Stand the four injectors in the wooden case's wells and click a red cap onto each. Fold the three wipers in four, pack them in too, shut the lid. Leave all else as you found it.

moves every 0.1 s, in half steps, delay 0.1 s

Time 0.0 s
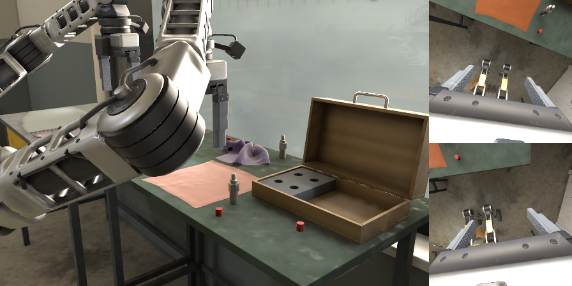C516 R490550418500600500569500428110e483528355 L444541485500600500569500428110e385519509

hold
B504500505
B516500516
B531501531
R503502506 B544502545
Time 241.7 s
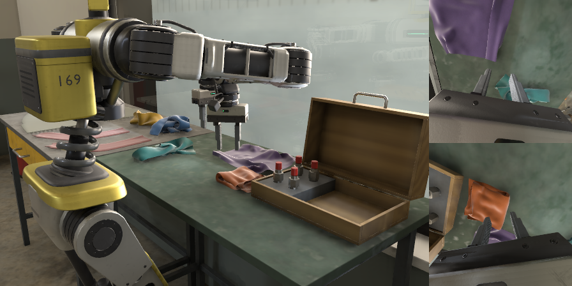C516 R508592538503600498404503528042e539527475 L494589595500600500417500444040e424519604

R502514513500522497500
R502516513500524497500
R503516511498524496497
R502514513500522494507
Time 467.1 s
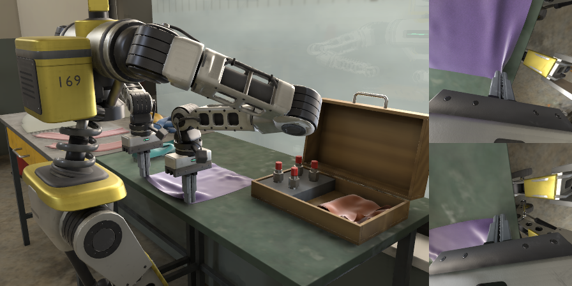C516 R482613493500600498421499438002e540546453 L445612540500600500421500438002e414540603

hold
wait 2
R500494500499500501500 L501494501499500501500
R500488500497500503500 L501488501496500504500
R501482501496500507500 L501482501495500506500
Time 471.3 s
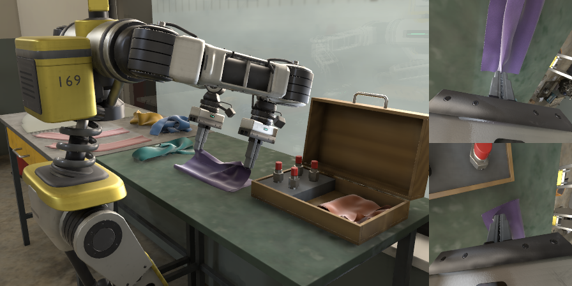C516 R522604527471593475429462441002e538537471 L485604573472593476429463440002e433532599

R507530507 L506530505
R504526504 L504526504
R504522501 L503522503
R503516500 L501516501
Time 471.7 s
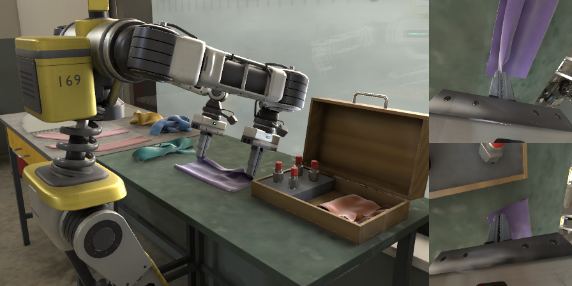C516 R524610529471593475429462440002e537539473 L486610574472593476429463440002e434535598

R500512500 L500512500
hold
L500502500
hold
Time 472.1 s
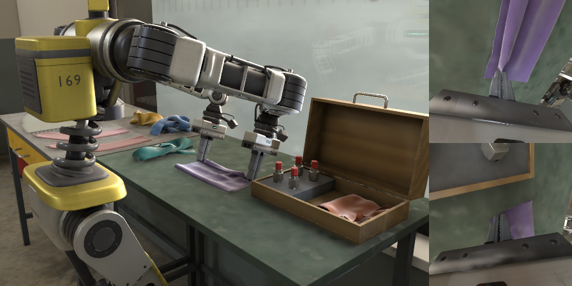C516 R524612529472593475429462440002e536540474 L486612574472593476429463440002e435536597

hold
R499494499 L497494497
R496488496 L494488495499500501500
R491482492 L491482492
R488476489 L490476490
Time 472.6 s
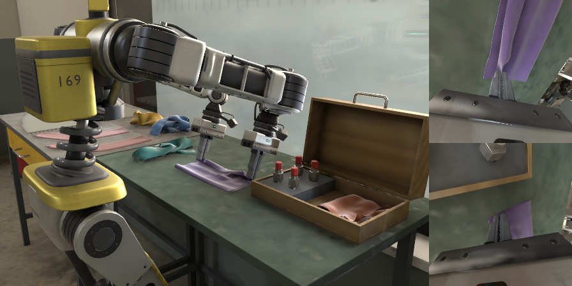C516 R523610528472593475429462440002e537539472 L485610573471593476429463440002e434535598

R487472488 L488472489
R485472486 L484470488
R484472485501500501500 L483470487
R483470487503500500500 L483470487500500500500
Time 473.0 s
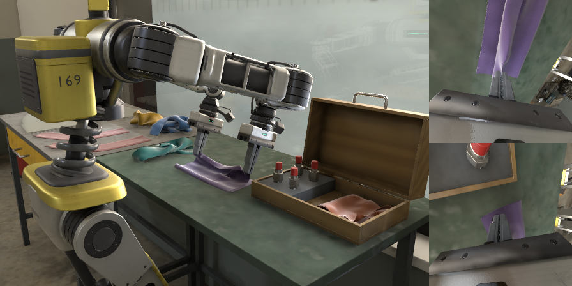C516 R520604525472593475429463440002e540537468 L482605571472593476429463440002e430532600

R481472485503500497500 L482472484503500497500e485478510
R482476484504500496500 L482476484504500496500
R482476484504500496500 L480476484504500496500
R481476482504500496500e509480484 L480476484504500496500
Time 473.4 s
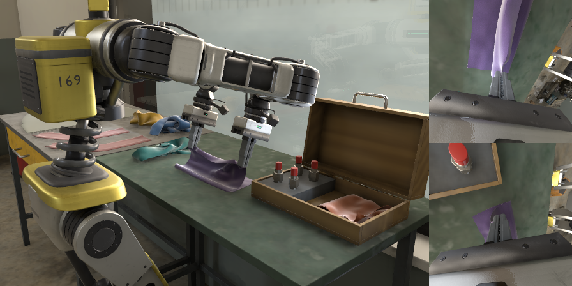C516 R516599522474594479428466439002e542534463 L478599567474594478428466439002e426528603

R478476482504500496500 L481476482504500496500
R481476482504500496500 L481476482504500496500
R481478482504500496500 L481478482504500496500
R478480482503500494500 L480480484504500496500
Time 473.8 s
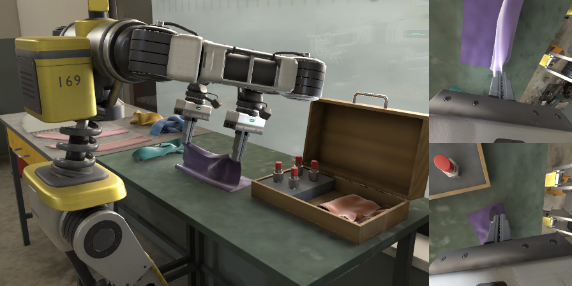C516 R511593518478596482427472438002e544530459 L473593563478596482427472438002e422525604

R477484481505500494500 L477484481505500494500
R478488480507500493500 L475488480505500491500
R479494481507500493500 L479494481505500491500
R483498487505500494500 L484498485505500494500
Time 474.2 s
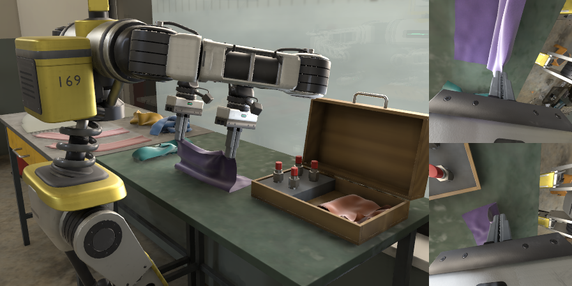C516 R507590514483598486425478437002e544529456 L469590559483598485425478437002e417524606

R490504493501500499500 L491504492
R499512499497500503500 L500510500497500503500
R509518508495500506500 L509518508495500506500
R516522515493498507500 L515522514493500507500
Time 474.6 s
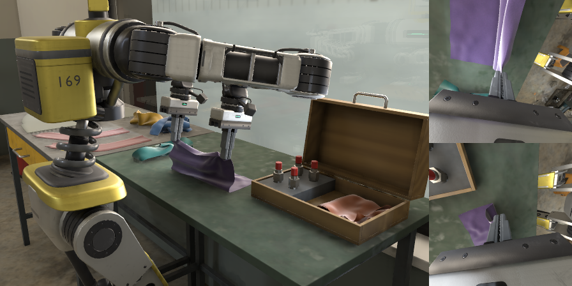C516 R505592513483598486425479437002e544530456 L468591558484598486425478437002e418525605

R519522515493500507500 L518522516493500507500
R519522515493500507500 L520522516493500507500
R519524518493500507500 L520524516496500507500
R521524519495500506500 L520524516496500507500
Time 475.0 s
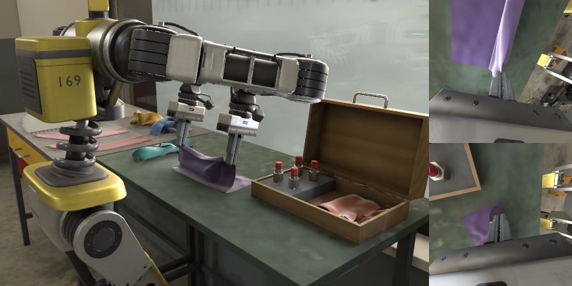C516 R509597517478596481427471438002e543533460 L472597562478596481427471438002e422528604

R522522518496500504500 L519524518495500506500
R520522516496500504500 L519524518496500504500
R519524518 L519522518497500503500e521506492
R519524518499500504500 L519522518497500503500
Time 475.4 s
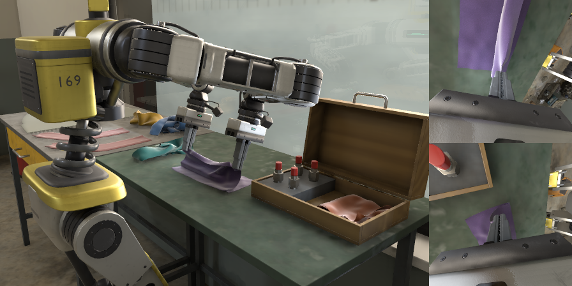C516 R514602520474594478428466440002e541535464 L476602565474594478428466440002e426530602

R520524516497500506500 L522524518497500503500
R522524518 L522524518496500504500
R521522519499500501500 L522524518
R521522519 L521522519
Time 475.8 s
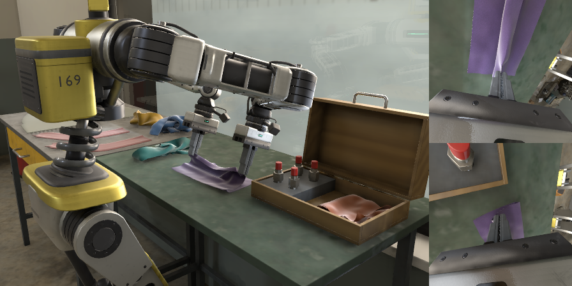C516 R519607524471593476429463440002e539538468 L481607569471592475429462441002e431533600

R519520515 L518520516
R516516512 L516516512
R512512511 L512512508
R509510508 L507508507
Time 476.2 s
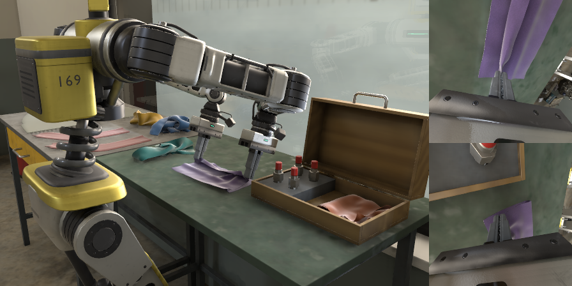C516 R522611527471593476429462440002e537539472 L484611572471592475429462441002e434535598

L504504504
L501502501
hold
hold
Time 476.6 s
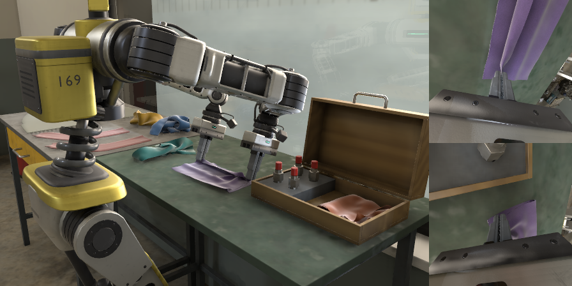C516 R523612528471593476429463440002e537540472 L485612573471593476429462441002e434536597

R500500500503500497514 L500502500503500497514
R500498500505500491516 L500504500507500493516
R501498501511500485500 L500502500512500487500
R503498503516500480500 L503498503518500481500
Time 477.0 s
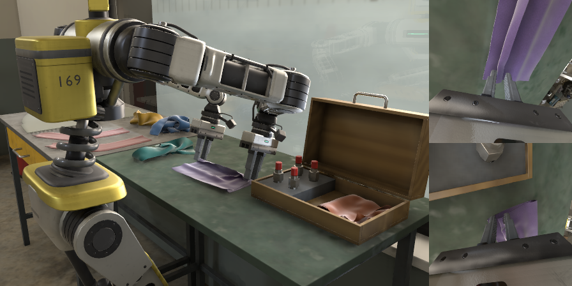C516 R523612528477595480427470439018e538539470 L485612573476595480427469439018e432535599

R507500507520500478500 L509500508519500477500
R513502512520500478500 L513502512520500475500e481484512
R517502513519500477500 L516504515520500475500
R517502513518500478500 L518502516519500479500
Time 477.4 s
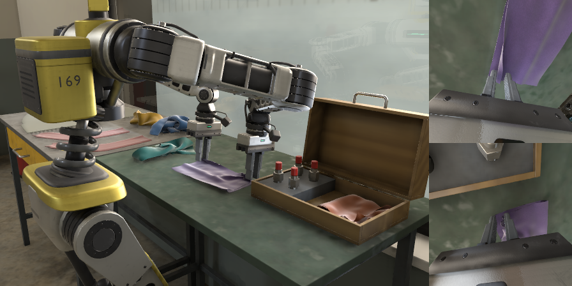C516 R526612530494600495424492436018e541537465 L488613576494600495424492436018e428532601

R516500515511500488500 L517500513511500488500
R516498515504500496500 L516496512504500496500
R515488514 L515488511
R512478511500500500504 L512480511500500500505
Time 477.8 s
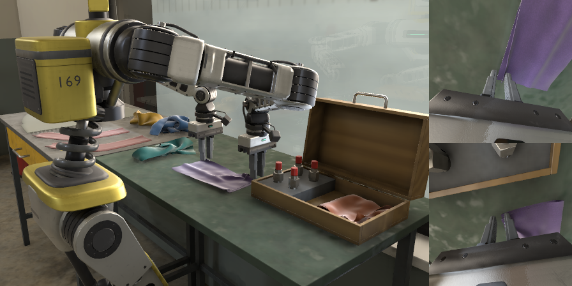C516 R529611533500600500424500436018e541536465 L491612578500600500423500436018e428531601

R507476507 L507474507
R503476503500500500512 L504470504500500500508
R499472501 L501464501500504500500
R496466502500498500509 L497462500500508500503
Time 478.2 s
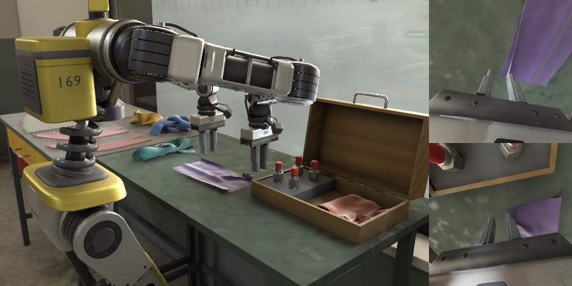C516 R530605534500600500423500436030e541533465 L493605579500600500423500437030e428528602

R489466500499492499500 L496470502500516500500
R480472498496486496503 L494480500500522500500
R474478498496482496500 L492484500500526500500
R470480500496482496500 L492484500500526500504
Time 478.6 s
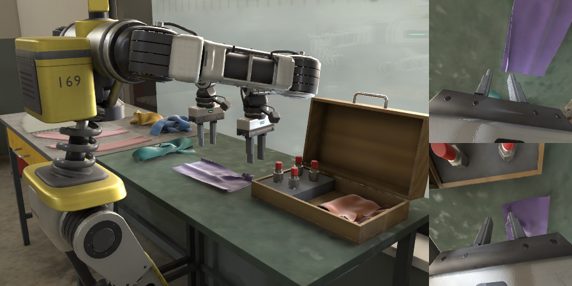C516 R527599534503600498430500429035e542530467 L491600580500600501414500449033e426526603

R469482498496482496500 L492484500499526501500e494486503
R470482500497482494504 L493486502499526501500e494486503
R472480498497482494500 L493486502500526500500e494486503
R470480500496482496503 L492486500500526500505
